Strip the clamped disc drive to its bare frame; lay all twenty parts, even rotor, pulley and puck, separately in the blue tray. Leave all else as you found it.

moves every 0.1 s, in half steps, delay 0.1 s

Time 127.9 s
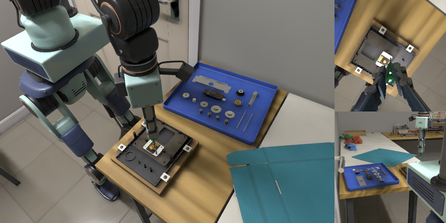C549 R487610334500600500530500405016e439482380

R498506499500380500500
R498504499500388500500
R500498498500430500500
R500490500500472500500
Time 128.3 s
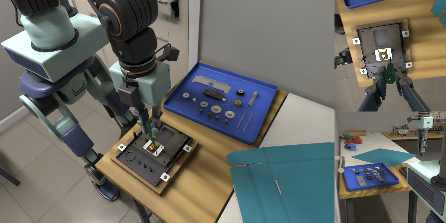C549 R486610333500600500590500456016e435482376

hold
R500494500
hold
hold
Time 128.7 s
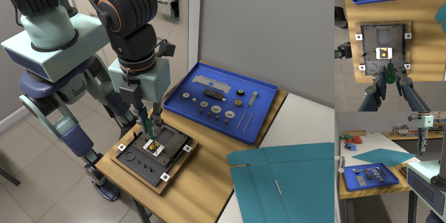C549 R487609333500600500592500461016e434482376

R500500500500550500500
R500502500500600500500
R502500501500618500500
R502500501500620500500
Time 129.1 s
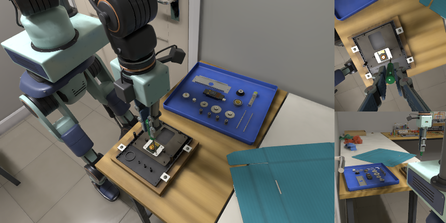C549 R487609333500600500565500424016e436482378

R502500500500620500500
R502500500500620500500
R500500500500620500500
R500500500500620500500
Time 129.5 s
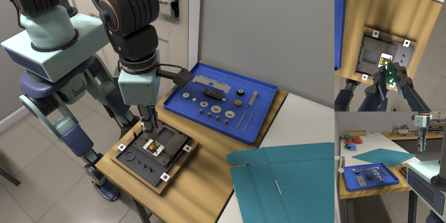C549 R487609333500600500481500402016e441482382

R500500500500620500500
R502500500500620500500
R500500500500618500500
R500500498500620498500
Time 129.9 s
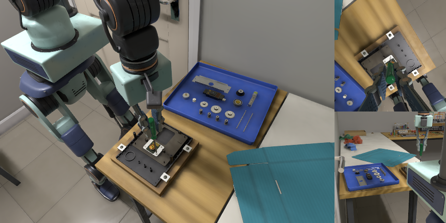C549 R487609333500600500411500453016e445482386

R500500498500620498500
R500500500500620500500
R500500500500618500500
R500502498500618500500
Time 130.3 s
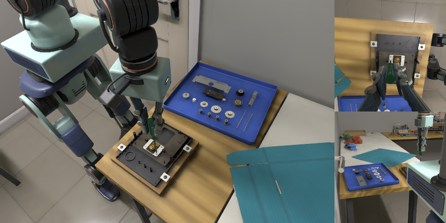C549 R487609333500600500409500541016e450483390

R498502499500620500500e531512525
R500502500500620500500
R499502502500620500500
R498502499500618498500
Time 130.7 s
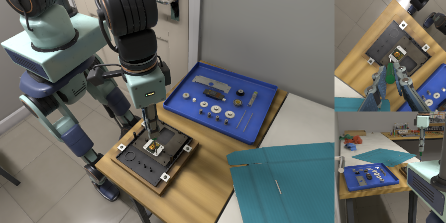C549 R487609333500600500474500597016e456486395

R498502499500620498500
R500500500500612500500
R500500502500570502500
R500500500500524500500
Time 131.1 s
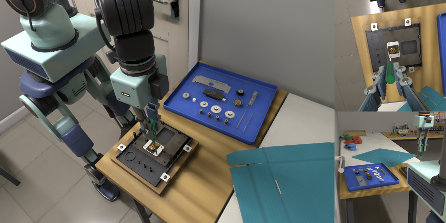C549 R487609333500600500554500584016e462489400

R500500498500504500500
hold
hold
R499502502500512500500
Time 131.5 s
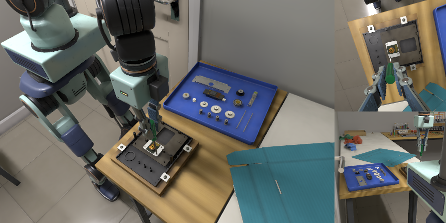C549 R487609333500600500558500582016e463489401

R499504502500522500500
R500506500500518500500
hold
R500504500
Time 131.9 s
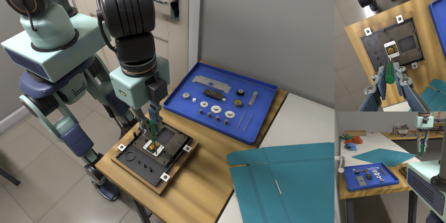C549 R487610333500600500567500574016e464490402

R500502500
hold
hold
R500504500500482500500
R500506500500460500500
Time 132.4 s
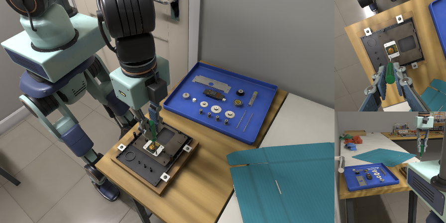C549 R487610333500600500565500576016e464490402

R500506500500426500500
R502506500500398500500
R502506500500386500500
R500506500500378500500
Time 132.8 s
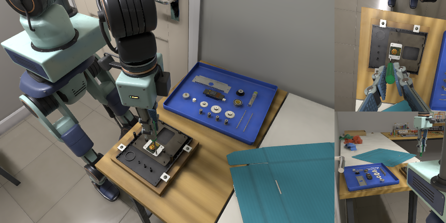C549 R487610333499600500511500599016e461488398

R500506500500380500500
R500506500500380500500
R500506500500380500500
R500506500500380500500
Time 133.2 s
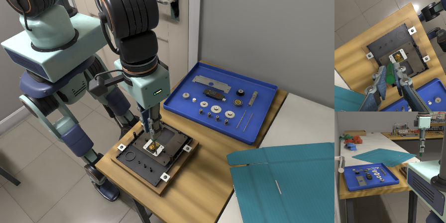C549 R487610333500600500430500572016e454485393

R500506500500380500500
R500506500500380500500
R500506500500378500500
R500506500500380500500
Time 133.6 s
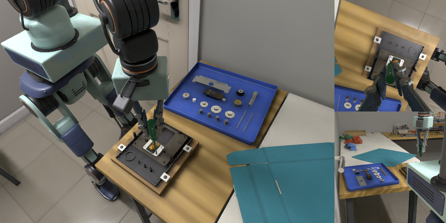C549 R487610333500600499400500491016e448483388

R500506500500380500500
R500506500500380500500
R500506500500380500500
R498506500500378500500
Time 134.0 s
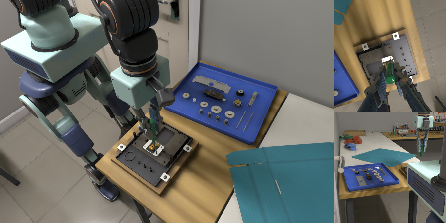C549 R487610333500600500445500417016e443482383

R498506500500382500500
R498506500500382502500
R500506500499382502500
R498506500500380500500
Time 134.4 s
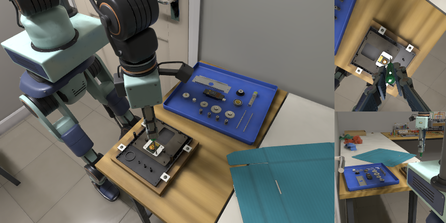C549 R487610333500600500530500404016e439482379

R498504499500380500500
R500504498500386500500
R500498498500426500500
R500490500500480500500
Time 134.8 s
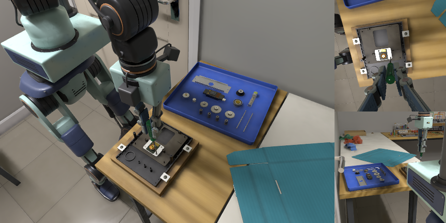C549 R487610333500600500590500456016e434483375

R500490500500544500500
R500494502500594500500
R500500500500614500500
R502500500500620500500e526498524
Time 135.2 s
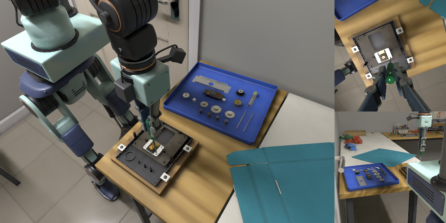C549 R487609333500600500564500423016e435482376

R502500500500618500500
R502500500500618500500
R500500500500618500500
R500500500500620500500
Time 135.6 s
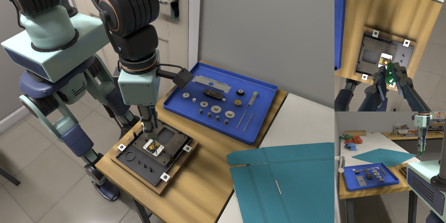C549 R487609333500600500481500402016e440482381

R500500500500620500500
R500500500500618500500
R502500500500618498500
R502500500500620498500
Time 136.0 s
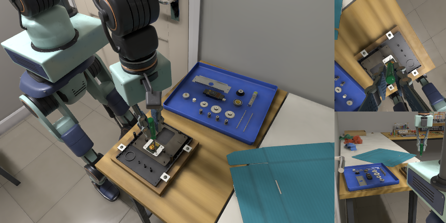C549 R487609333500600500411500454016e444482385

R500500500500620500500
R500500498500622500500
R500500500500620500500
R498502500500618500500
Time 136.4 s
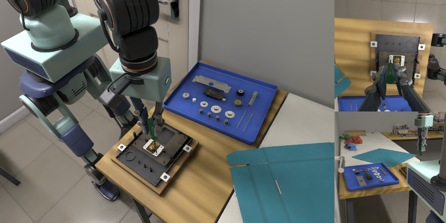C549 R487609333500600500409500541016e449483390

R498502499500620500500
R500502500500618498500
R500502500500620498500
R498502500500618500500
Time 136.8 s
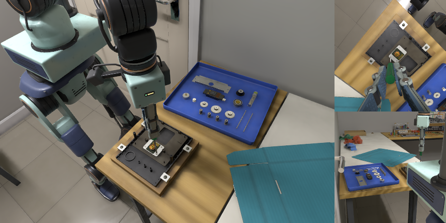C549 R487609333500600500475500597016e454485394

R498500500500620500500
R500500500500610500500e533520527
R500500500500570500500
R502500500500524500500
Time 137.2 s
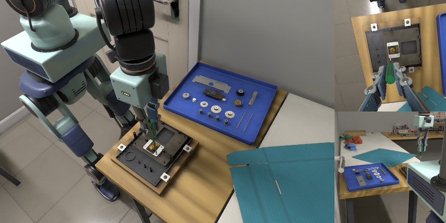C549 R487609333500600500555500584016e461488400

hold
hold
R498502500500512500500
R498504500500524500500
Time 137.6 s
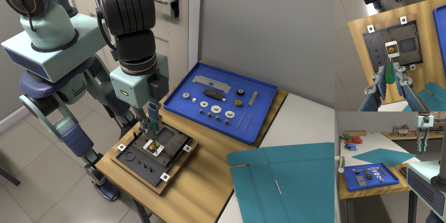C549 R487609333500600500559500581016e462489400

R500506500500518500500
R500506500
R500504500
hold
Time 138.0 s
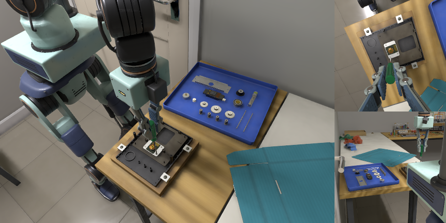C549 R487610333500600500567500574016e463490401

hold
R500504500500482500500
R500506500500460500500
R502508500500426500500
R502508500500396500500
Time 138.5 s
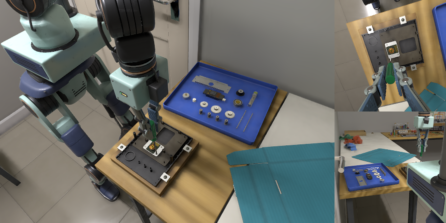C549 R487610333500600500556500583016e462489400

R500508500500382500500
R500506500500380500500
R500506500500380500500
R500506500500380500500
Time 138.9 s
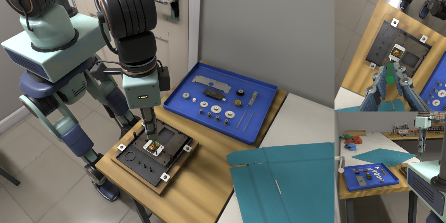C549 R487610333500600500478500597016e456486395

R500506500500380500500
R500506500500380500500
R500506500500380500500
R500506500500378500500
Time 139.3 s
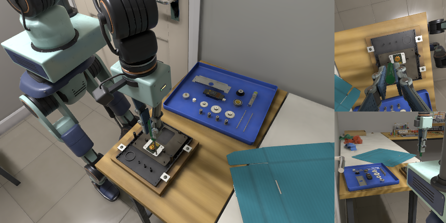C549 R487610333500600500411500545016e450484390

R500506500500380500500
R500506502500380500500
R500506502500378500500
R500506500500378500500
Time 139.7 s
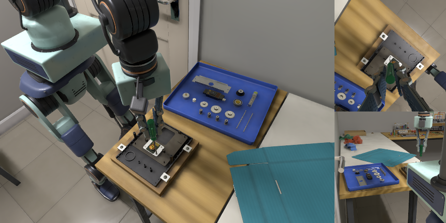C549 R487610333500600500409500459016e445483385

R500506500500380500500
R500506500500380500500
R500506500500380500500
R498506500500378500500
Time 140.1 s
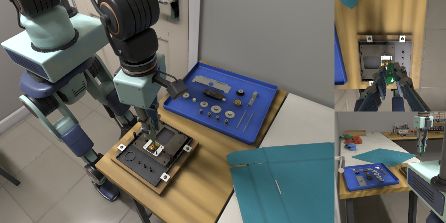C549 R487610333500600500474500403016e441482381

R498506500500380500500
R500506500500380500500
R500506500500378500500
R500504498500388500500
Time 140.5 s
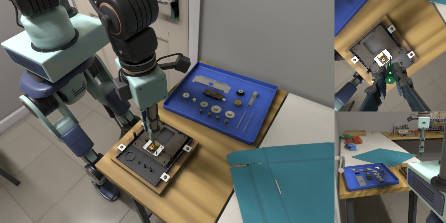C549 R487610333500600500559500420016e436483376

R500498500500430500500
R500492500500482500500
R500490500500544500500
R500494500500594500500
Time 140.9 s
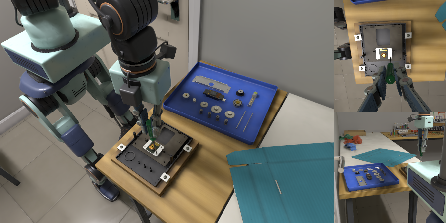C549 R487610333500600500591500459016e433483374

R502498501500616500500
R502500500500620500500
R500500500500618500500
R500500500500618500500
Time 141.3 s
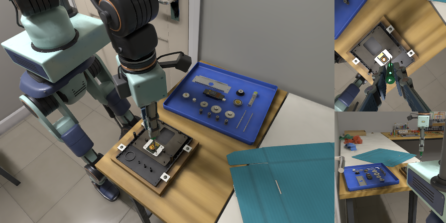C549 R487609333500600500535500406016e437482378

R502500500500620500500
R502500500500618498500
R500500500500618498500
R500500500500622500500
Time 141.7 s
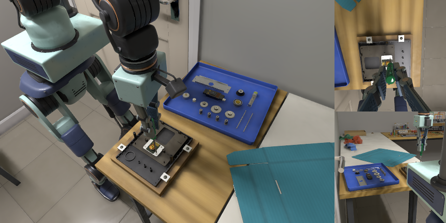C549 R487609333500600500450500413016e441482382

R502500500500620500500
R502502500500618500500
R498500500500618500500
R498500500500618500500
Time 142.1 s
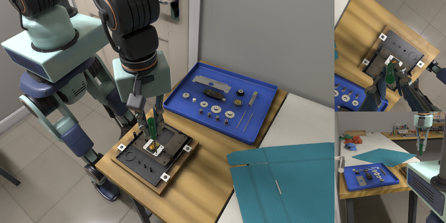C549 R487609333500600500401500486016e446482386

R500500500500622498500
R500500498500620498500
R500502498500618500500
R500502500500618500500e533512525
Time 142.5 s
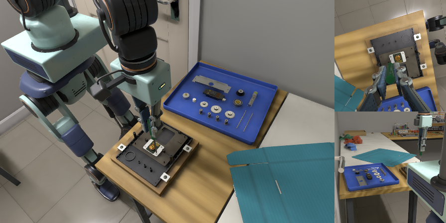C549 R487609333500600500428500569016e450483391

R500502500500622500500
R498502500500620500500
R498502500500618500500
R500500500500612500500
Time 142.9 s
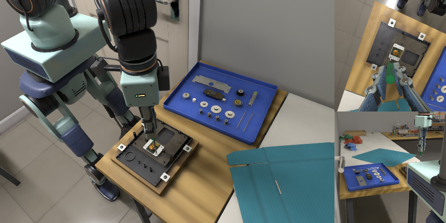C549 R487609333500600500508500600016e457486396

R500500500500568500500
R500500500500524500500
hold
hold
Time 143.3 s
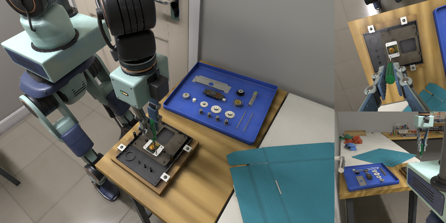C549 R487609333500600500558500581016e461488399

R500502500500512500500
R500504500500522500500
R500506500500516500500
R500506500500506500500
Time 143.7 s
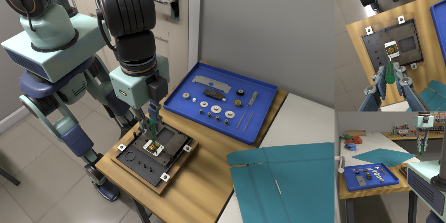C549 R487610333500600500565500576016e462489400

hold
hold
R500502500
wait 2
R500504500500482500500
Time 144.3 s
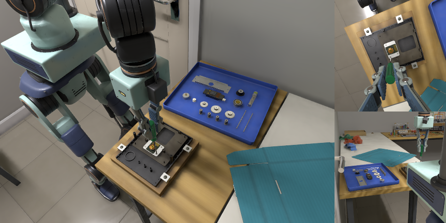C549 R487610333500600500567500574016e462489400

R500506500500460500500
R500506500500426500500
R500506500500396500500
R500506500500384500500
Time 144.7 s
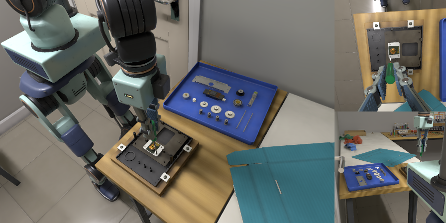C549 R487610333500600500532500595016e460488398

R500506500500382500500
R502506500500378500500
R502506500500380500500
R500506500500380500500
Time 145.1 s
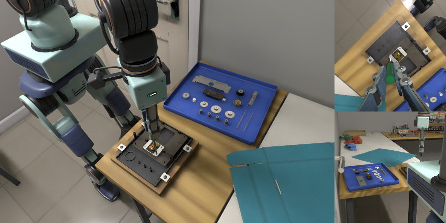C549 R487610333500600500447500585016e454485393

R500506500500380500500
R500506500500382500500
R500506500500382500500
R500506500500380500500
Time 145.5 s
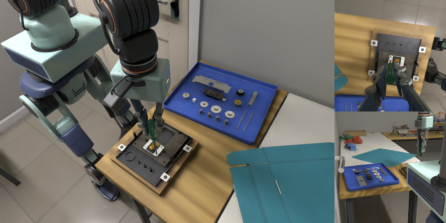C549 R487610333500600500401500513016e448483388

R500506500500378500500
R500506500500378502500
R500506500500382502500
R500506500500380500500
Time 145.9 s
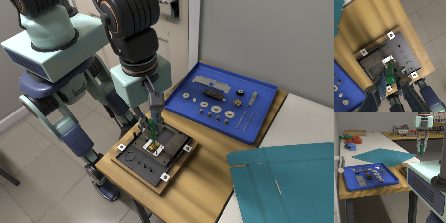C549 R487610333500600500428499431016e443482383

R498506500500378500500
R498506500500378500500
R498506500500378500500
R500506498500380502500
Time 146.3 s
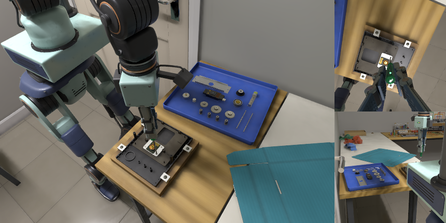C549 R487610334500600500508500400016e439482379

R500506498500380502500
R500506498500378500500
R498504499500388500500
R500498500500428500500
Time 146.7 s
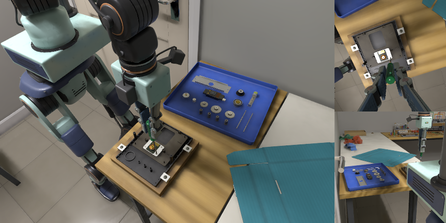C549 R487610333500600500582500443016e434483374

R500490500500480500500
R500490500500546500500
R500494500500594500500
R502500500500614500500
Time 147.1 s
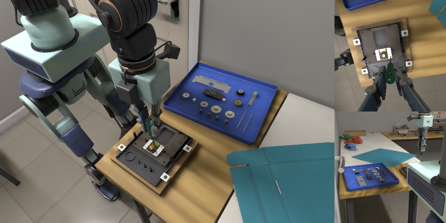C549 R486609333500600500579500439016e433482374

R500500500500618500500
R500500500500620500500
R500500500500618500500
R502500500500618500500
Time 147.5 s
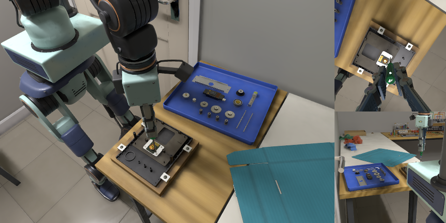C549 R487609333500600500503500400016e437482379

R502500500500620500500
R502500500500618500500
R500500500500620500500
R500500500500620500500
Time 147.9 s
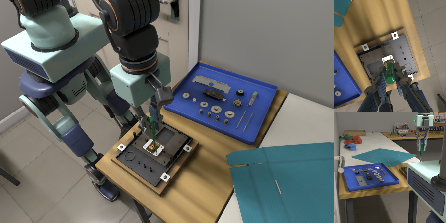C549 R487609333500600500424500435016e441482383

R500500500500620500500
R500500498500618500500
R500500498500618500500
R500500500500620500500
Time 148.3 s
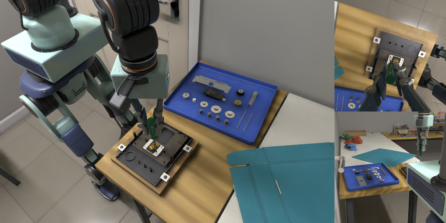C549 R487609333500600500402500518016e446483387

R500500500500620500500
R500502498498620500500
R500504498498618500500
R498502500500618498500
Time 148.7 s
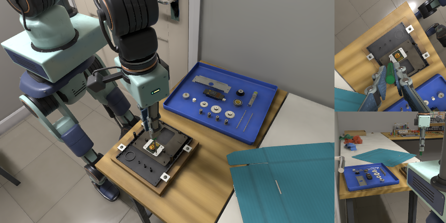C549 R487609333500600500454500589016e451484391

R498500500500618498500
R498502500500618500500
R500502500500610500500
R500500500500570500500
